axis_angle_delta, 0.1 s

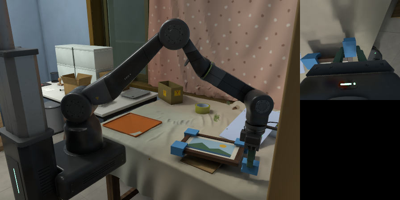R 370 -561 82, 0 1 -100, -99 -15 0, 39. Base. Camera -461 -758 572, 74 59 -31, 62 -79 -2

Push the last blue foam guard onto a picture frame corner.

position: 0.0 0.1 -0.6; rotation: -0.95 -0.24 -0.22 0.3; gripper: 3.6
base: 0.0 0.0 0.0
